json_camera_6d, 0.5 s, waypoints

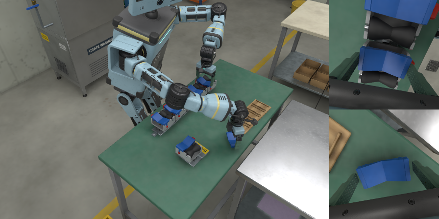R 362 152 1442, 3 72 70, 12 69 -72, 109. L 249 -179 1700, 3 72 69, -76 -44 49, 93. Base. Camera 1150, -3 -72 -69
{"right": {"position": [0.362, 0.152, 1.442], "rotation": [0.993, -0.099, 0.064, 0.115, 0.689, -0.716], "gripper": 0.109}, "left": {"position": [0.249, -0.179, 1.700], "rotation": [-0.655, 0.537, -0.532, -0.755, -0.441, 0.485], "gripper": 0.093}, "base": [0.000, 0.000, 0.000]}

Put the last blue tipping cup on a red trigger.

{"right": {"position": [0.362, 0.152, 1.442], "rotation": [0.993, -0.099, 0.064, 0.115, 0.689, -0.716], "gripper": 0.087}, "left": {"position": [0.249, -0.178, 1.700], "rotation": [-0.655, 0.543, -0.526, -0.755, -0.438, 0.488], "gripper": 0.104}, "base": [0.000, 0.000, 0.000]}
